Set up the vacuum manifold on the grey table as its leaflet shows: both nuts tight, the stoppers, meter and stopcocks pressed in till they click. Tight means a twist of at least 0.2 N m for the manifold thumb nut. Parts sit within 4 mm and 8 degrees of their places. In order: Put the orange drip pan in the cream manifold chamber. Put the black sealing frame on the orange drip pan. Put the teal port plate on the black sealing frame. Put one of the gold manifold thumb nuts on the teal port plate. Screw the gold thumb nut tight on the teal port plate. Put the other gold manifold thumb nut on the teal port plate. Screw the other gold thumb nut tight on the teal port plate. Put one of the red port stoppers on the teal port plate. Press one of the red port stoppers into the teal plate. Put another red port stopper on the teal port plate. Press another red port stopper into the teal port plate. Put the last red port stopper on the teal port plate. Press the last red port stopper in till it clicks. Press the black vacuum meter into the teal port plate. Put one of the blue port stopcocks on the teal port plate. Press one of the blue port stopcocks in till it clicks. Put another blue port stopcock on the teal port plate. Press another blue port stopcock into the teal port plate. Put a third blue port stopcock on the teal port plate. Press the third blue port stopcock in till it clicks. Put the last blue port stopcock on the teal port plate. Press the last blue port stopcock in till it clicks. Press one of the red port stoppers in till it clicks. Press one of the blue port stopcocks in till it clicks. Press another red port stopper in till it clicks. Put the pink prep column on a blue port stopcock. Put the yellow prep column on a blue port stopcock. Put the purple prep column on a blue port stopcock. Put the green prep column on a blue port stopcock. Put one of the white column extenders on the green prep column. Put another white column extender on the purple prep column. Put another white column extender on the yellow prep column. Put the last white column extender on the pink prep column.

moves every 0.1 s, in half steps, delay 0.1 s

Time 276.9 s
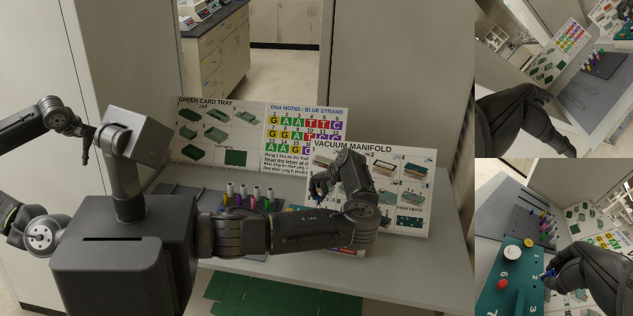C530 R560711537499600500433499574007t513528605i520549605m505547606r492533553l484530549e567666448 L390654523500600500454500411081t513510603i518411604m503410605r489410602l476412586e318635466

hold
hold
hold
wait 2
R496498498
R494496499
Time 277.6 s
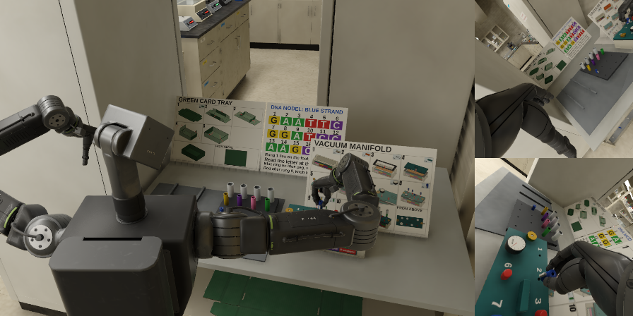C530 R562714536499600500433500574007t513528605i520549605m505547606r492533553l484530549e567667448 L390654523500600500454500411081t513510603i518411604m503410605r489410602l476412586e318634466

hold
hold
R499498498
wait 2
R498506497505492496500
R498514497509484496500
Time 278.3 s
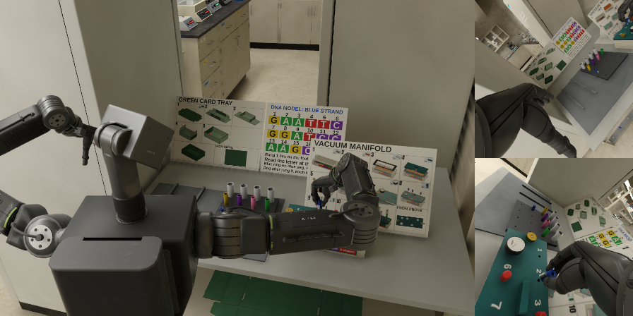C530 R561714536499600500433500574007t513528605i520549605m505547606r492533553l484530549e567667448 L390654523500600500454500411081t513510603i518411604m503410605r489410602l476412586e318634466

R498516497508484497500
R499514498
R499510498
R499508498
R498506497
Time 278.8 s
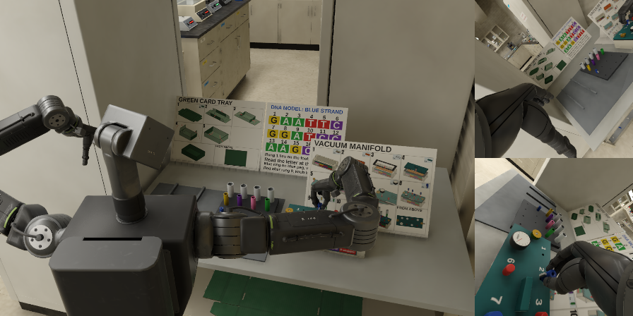C530 R561717536501600504427498568007t513528605i520549605m505547606r492533553l484530549e567667448 L390654523500600500454500411081t513510603i518411604m503410605r489410602l476412586e318634466

R499506498
R499504498
hold
hold
hold
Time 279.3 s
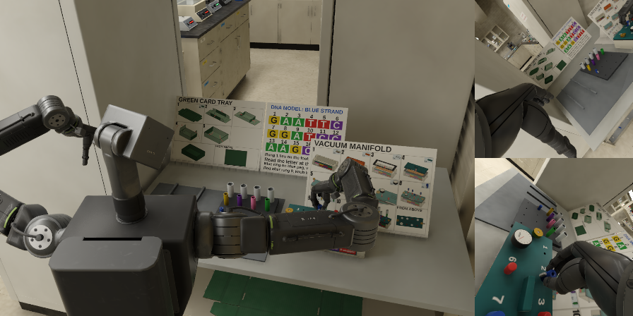C530 R561719536501600504427498569007t513528605i520549605m505547606r492533553l484530549e567668448 L390654523500600500454500411081t513510603i518411604m503410605r489410602l476412586e318634466

R499500498t500504499i500498499m500497499
R499502498t500501500i500499500m500499500
Rt500499500i500501500m500501500
R499502498t500498500i500502500m500502500
Rt500498500i500503500m500503500
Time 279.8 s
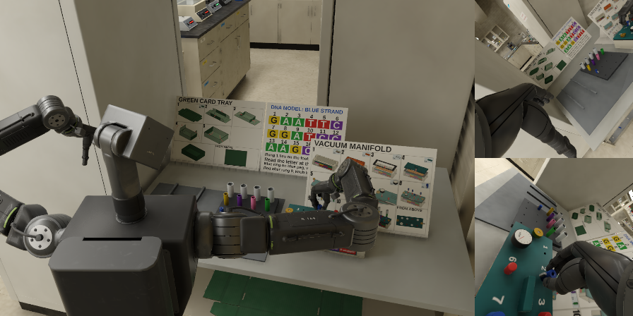C530 R561719536501600504427498569009t513527605i520550605m505547606r492533553l484530549e567668448 L390654523500600500454500411081t513510603i518411604m503410605r489410602l476412586e318634466

R499498498t500497500i500503500m500503500
R497476500t500493500i500508500m500511500r500500501l499501500
R494456502504500505500t500495500m500509500r500500502
R486454508507500512500i500505500m500507499l499502501
R478468514510500520500l500501500
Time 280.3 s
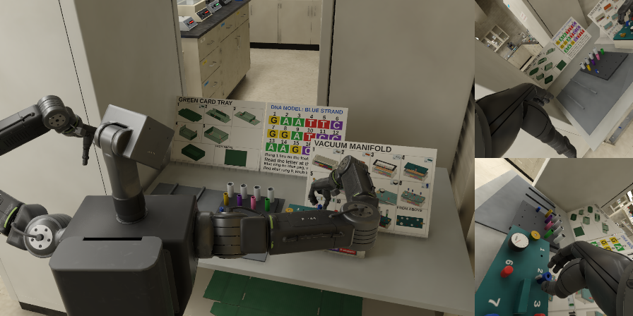C530 R561715537499600505427496568025t513520605i520558605m505558606r492533554l482531549e567667448 L390654523500600500454500411081t513510603i518411604m503410605r489410602l476412586e318634466

R481486514510500517500r500500501l500501500
R489498508505500511500l500501500
R494506502
R497510500501500502500
R499516498
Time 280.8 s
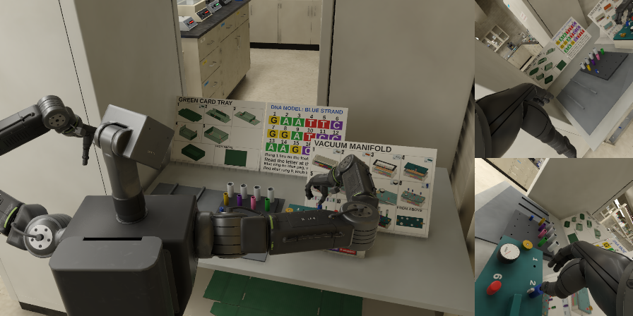C530 R557713539490599509428486568026t513520605i520558605m505559605r492533555l482533550e566668449 L390654523500600500454500411081t513510603i518411604m503410605r489410602l476412586e318634466

R500518497
R499520496
R499524498t500499500
R497524500t500496500
R496522501t501495501
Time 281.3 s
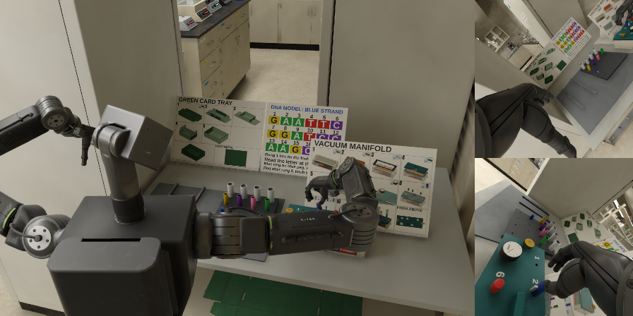C530 R558715539490599510428486568022t511524603i520558605m505559605r492533555l482533550e566668449 L390654523500600500454500411081t513510603i518411604m503410605r489410602l476412586e318634466

R497520502t502493502e501498504
R501520504t503493502
R503520500t504492503
R502520496t505492503
R503520498t505491503
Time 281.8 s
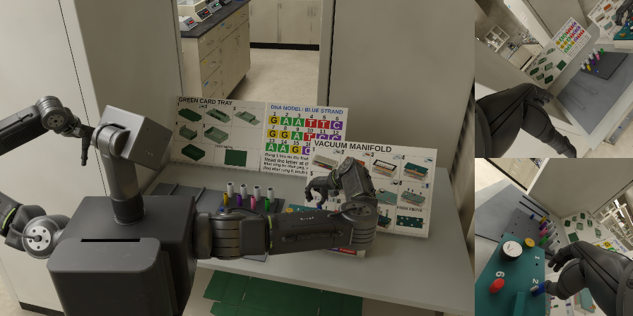C530 R557715539491599510428486568022t510524603i520558605m505559605r492533555l482533550e566668449 L389654523500600500454500411081t513510603i518411604m503410605r489410602l476412586e318634466

R503520500t506489503
R501520502t506487503
R498520501t506486503
hold
Rt507485502
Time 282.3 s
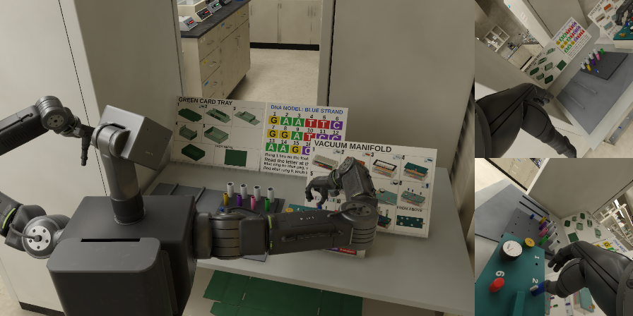C530 R558715539491599510428486568022t511524604i520558605m505559605r492533555l482533550e566668449 L389654523500600500454500411081t513510603i518411604m503410605r489410602l476412586e318634466

hold
Rt508485502
hold
R500520500t508482501i500503500m501502500
R500510500t508482501
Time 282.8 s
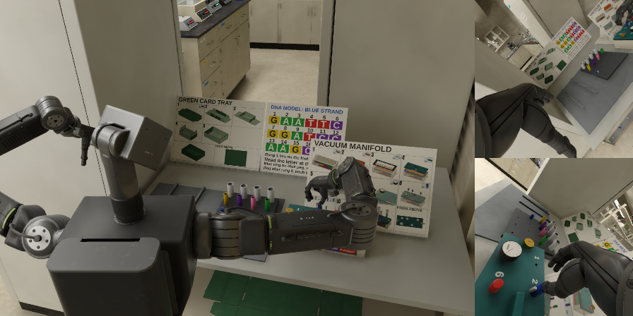C530 R557715539491599510428486568024t512522604i520559605m505559605r492533555l482533550e566668449 L389654523500600500454500411081t513510603i518411604m503410605r489410602l476412586e318634466

R496496501t508482501i500502500
R476484505t508483501
R449476508498500501500
R413478514497500500500t506489500
R386490524496502498500t496508499
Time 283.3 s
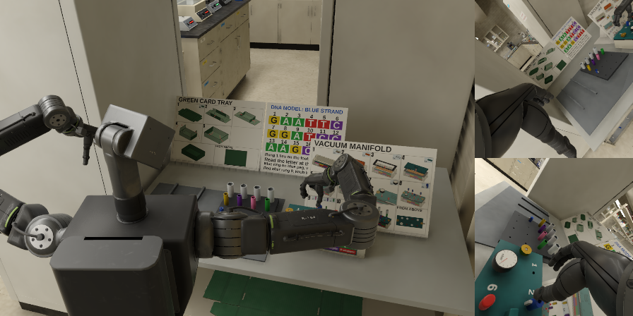C530 R552712541491599509428487568044t519504605i520561605m506561605r492533555l482533550e566667449 L390654524500600500454500411081t513510603i518411604m503410605r489410602l476412586e318635466

R372504532495502496500t493513499
R369514534496502495500t494512499
R369516534496502495500
R369516531498502497500t499503500
R369516531498502497500e472520570
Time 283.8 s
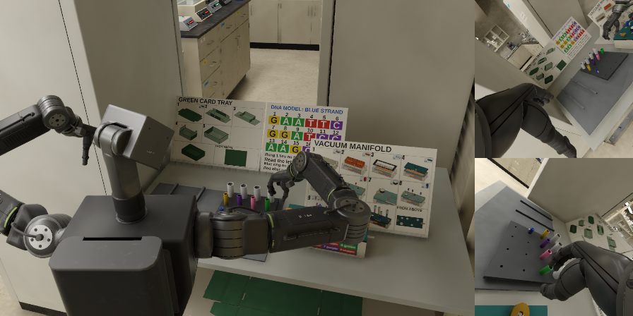C530 R524714548494600505429492570032t513516604i520561605m506561605r492533555l482533550e564671458 L390654524500600500454500411081t513510603i518411604m503410605r489410602l476412586e318634466

R368518530496502495500
R369520531496502495500
R369522531495502496500
R372524532
R375528529498502497500
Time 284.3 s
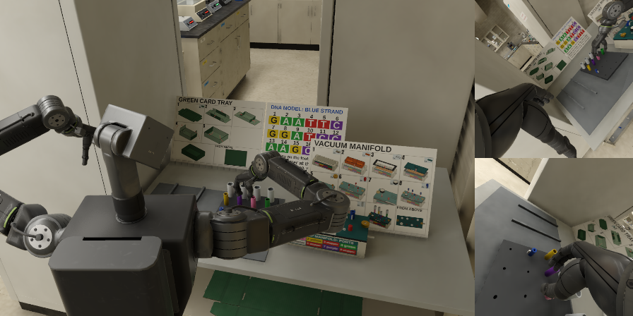C530 R495719556498600502430497571031t513517605i520561605m506561605r492533555l482533550e556677476 L390654524500600500454500411081t513510603i518411604m503410605r489410602l476412586e318634466

R396538524498500497500
R423546517
R459536508499500498500
R484520502
hold
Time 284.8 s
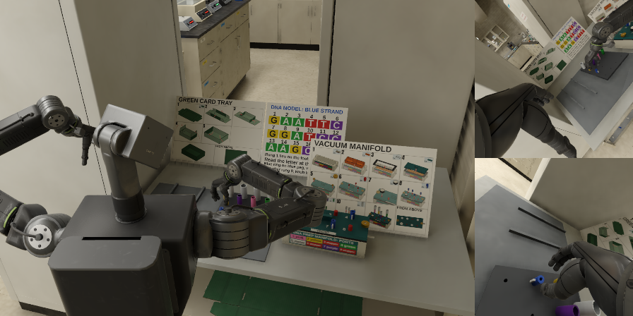C530 R477726561500600500430500571031t513517605i520561605m506561605r492533555l482533550e544683489 L390654524500600500454500411081t513510603i518411604m503410605r489410602l476412586e318634466

hold
hold
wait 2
R503500498
hold
hold
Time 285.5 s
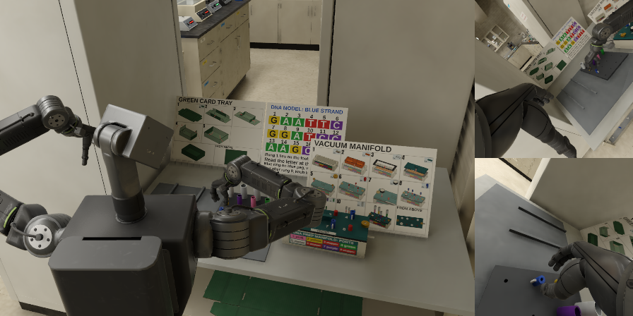C530 R476727561500600500430500571031t513517605i520561605m506561605r492533555l482533550e543683489 L390654523500600500454500411081t513510603i518411604m503410605r489410602l476412586e318634466

hold
R500520497t500503500i500497500m500498500
R500538497t500505500i500495500m500496500
R500548497t500505500i500495500m500496500
R500540497t500505500i500495500m500496500
R499524498t500505500i500495500m500496500
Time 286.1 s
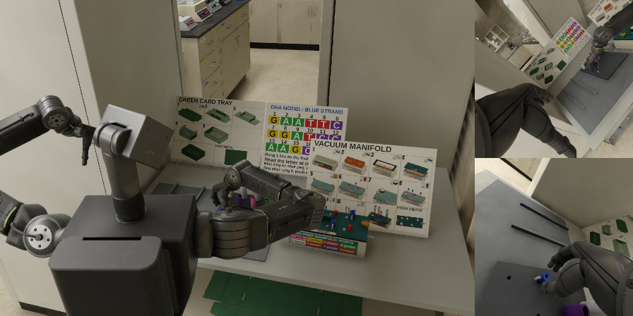C530 R476733560500600500430500571023t513521605i520557605m506558605r492533555l482533550e543685489 L390654523500600500454500411081t513510603i518411604m503410605r489410602l476412586e318634466

Rt500504500i500495500m500496500
Rt500505500i500495500m500495500
Rt500505500i500495500m500495500
Rt500505500i500495500m500495500
Rt500500499i500499499m500495500
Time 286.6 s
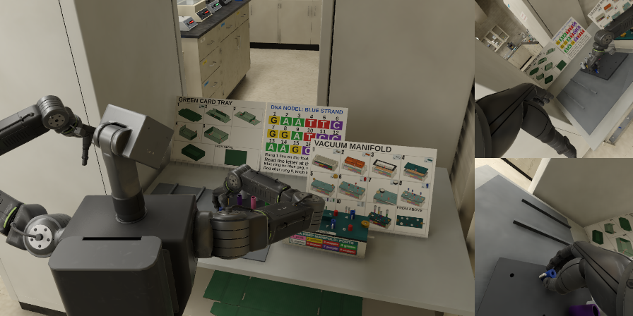C530 R476736561500600500430500571010t513528605i520550606m506551605r492533555l482533550e542687488 L390654523500600500454500411081t513510603i518411604m503410605r489410602l476412586e318634466

Rt500503499i499498499m499500500
Rt501508498i499496499m499499499
Rt501514496i499494499m499497498r500500498l500500498
Rt501514496i499493498m500495498l501499499
hold
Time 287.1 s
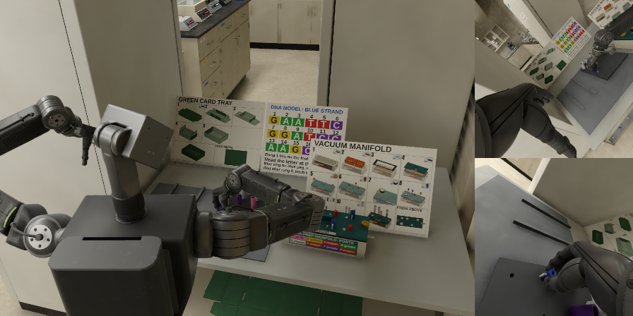C530 R476736561500600500430500571007t513529605i520549606m505549605r492533555l482533549e542687488 L390654523500600500454500411081t513510603i518411604m503410605r489410602l476412586e318634466

Rl501499500
Rt501511496l501499500
hold
hold
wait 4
R500482497
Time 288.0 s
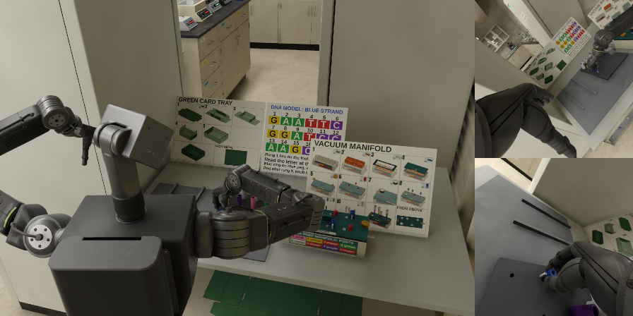C530 R476736561500600500430500571006t513530604i520549606m505549605r492533553l483531549e542687488 L390654523500600500454500411081t513510603i518411604m503410605r489410602l476412586e318634466

R503464498e507480502
R514446495e514470499
R529438489
R559434482500502500500
R587436473
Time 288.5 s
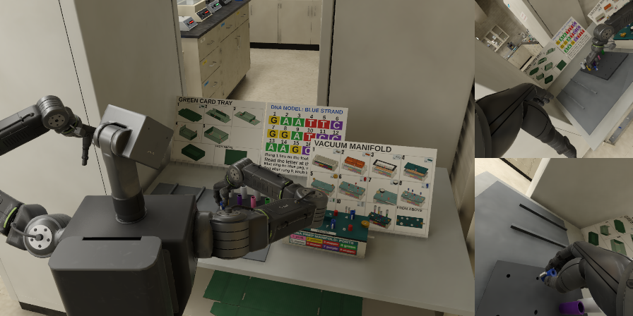C530 R478729560500600500430500571006t512530604i521548606m505549605r492533553l483531549e545683488 L390654524500600500454500411081t513510603i518411604m503410605r489410602l476412586e318635466

R609444470500502500500
R617454467500502500500
R620460467500502500500
R621464466
R623468465500502500500
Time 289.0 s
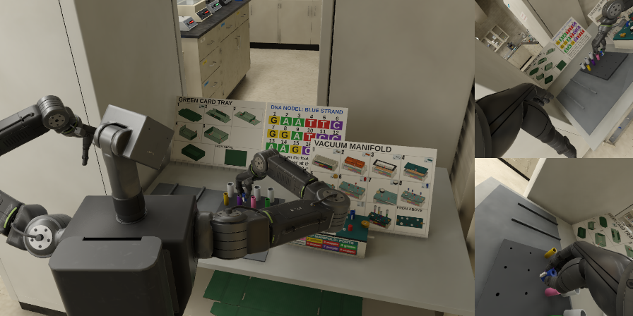C530 R501716554500600501431499572006t512530604i521548606m505549605r492533553l483531549e557676474 L390654523500600500454500411081t513510603i518411604m503410605r489410602l476412586e318635466

R623470465
R623474465499502498500
R623476465499502498500
R624484466499504498500
R620494467
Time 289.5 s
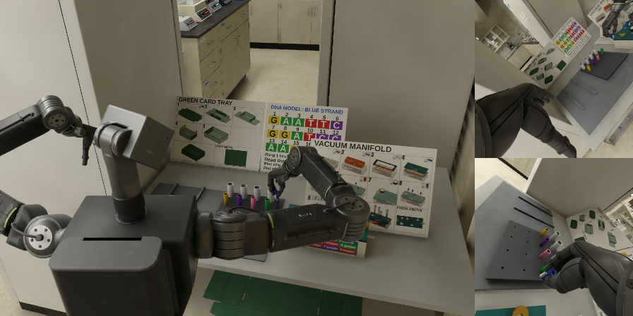C530 R529710546500600501432499573006t512530604i521548606m505549605r492533553l483531549e564670458 L390654523500600500454500411081t513510603i518411604m503410605r489410602l476412586e318635466

R596514472
R569534479
R536530488500502500500
hold
hold
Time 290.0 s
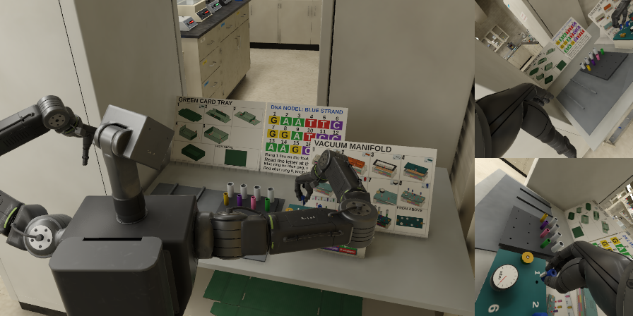C530 R549713541500600500433499574006t512530604i521548606m505549605r492533553l483531549e566668451 L390654523500600500454500411081t513510603i518411604m503410605r489410602l476412586e318635466

hold
hold
R499500498
hold
R496500498
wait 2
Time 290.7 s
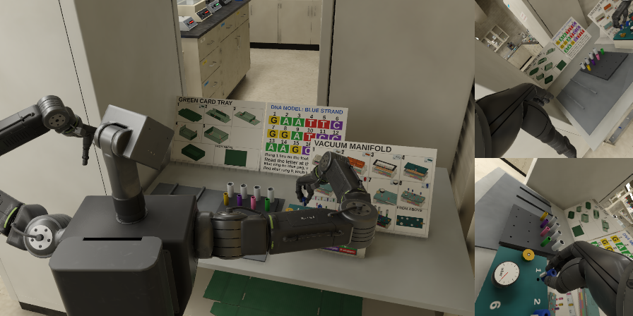C530 R549714541500600500434499575006t512530604i521548606m505549605r492533553l483531549e566668451 L390654523500600500454500411081t513510603i518411604m503410605r489410602l476412586e318635466

hold
R500500493505494504500
R500502490509492506500
R500506490509492506500
R501506494
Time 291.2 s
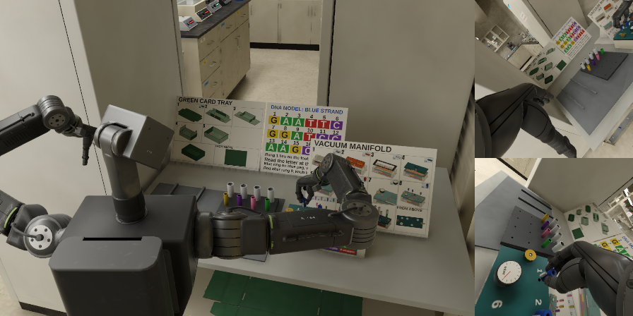C530 R549715540498600503432497573006t512530604i521548606m505549605r492533553l483531549e566667450 L390654524500600500454500411081t513510603i518411604m503410605r489410602l476412586e318635466

R500508497
R499508498
R499508498
R499508498
R499508498
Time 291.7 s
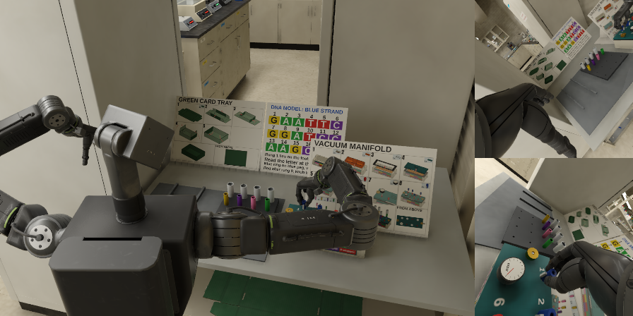C530 R549717540497600505430494572006t512530604i521548606m505549605r492533553l483531549e566668449 L390654524500600500454500411081t513510603i518411604m503410605r489410602l476412586e318635466

R499508498
hold
hold
hold
R499500498
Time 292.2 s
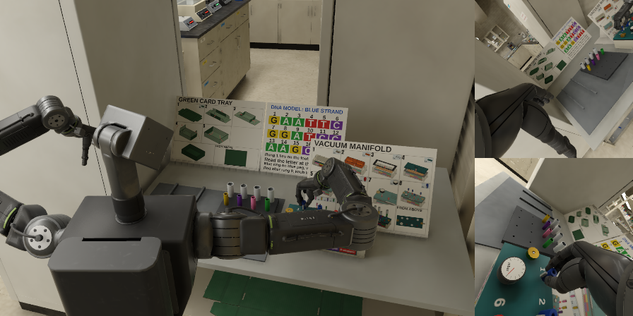C530 R549717540497600505431494572006t512531604i521548606m505549605r492533553l483531549e566668449 L390654523500600500454500411081t513510603i518411604m503410605r489410602l476412586e318635466

R499492498
R500486497
R500480497
hold
hold
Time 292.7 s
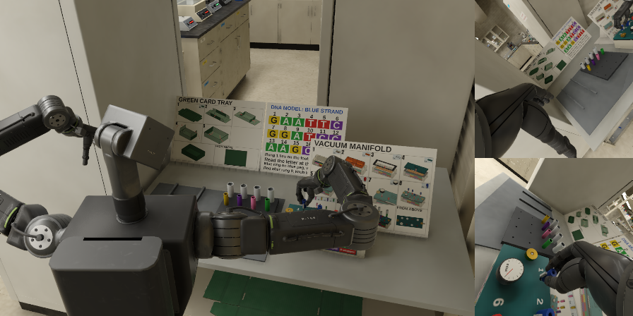C530 R549716540496600505431494572006t512530604i521548606m505550605r492533553l483531549e567667449 L390654524500600500454500411081t513510603i518411604m503410605r489410602l476412586e318635466

R499496498
hold
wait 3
R498496497
hold
hold
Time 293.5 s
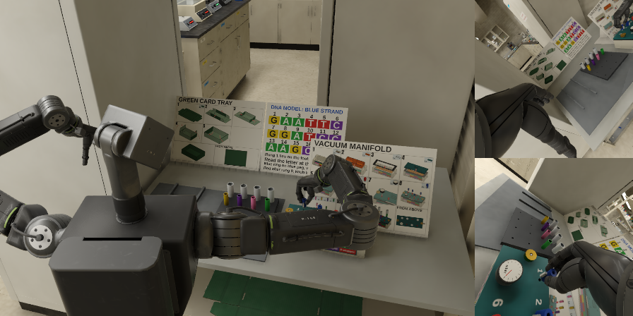C530 R549715540497600505431494572006t512530604i521548606m505550605r492533553l483531549e567667449 L390654523500600500454500411081t513510603i518411604m503410605r489410602l476412586e318635466

hold
R500504500502498503500
R500510500505496506500
R500512500
R499510498502498503500
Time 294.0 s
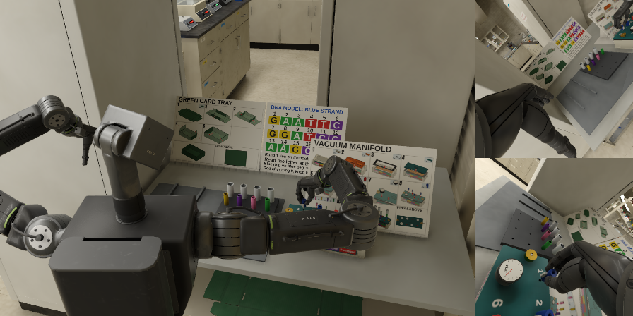C530 R549716540494600506430491571006t512530604i521548606m505550605r492533553l483531549e566668449 L390654523500600500454500411081t513510603i518411604m503410605r489410602l476412586e318635466

R499508498
R498508497
R499508498
R499508498
hold
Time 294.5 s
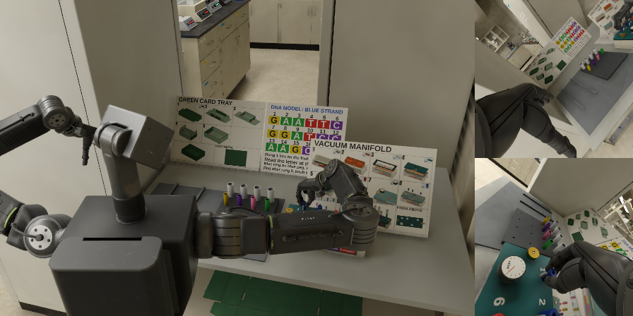C530 R549718540493600507429490570006t512530604i521548606m505550605r492533553l483531549e566668449 L390654523500600500454500411081t513510603i518411604m503410605r489410602l476412586e318635466

hold
hold
R498502497t501508497i499495498m500496498l500499501
R499504498t500503499i500498499m500499499l500499500
Rt500499500i500501500m500501500l500501500
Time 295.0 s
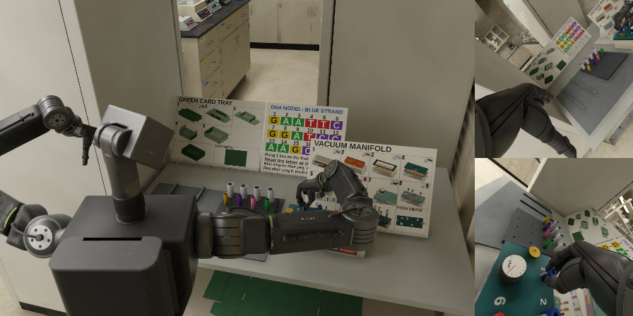C530 R549719540493600507429490570006t512530604i521548606m505550605r492533553l483530549e566668449 L390654523500600500454500411081t513510603i518411604m503410605r489410602l476412586e318635466

R499500498t500499500i500502500m500501500l500501499
Rt500498500i499502500m500502500
R499496498t500498500i500503500m500503500
R496478501t500494500i500507500m500506500
R492460503501500502500t500493500i500508500m500507500r500500501l500501501
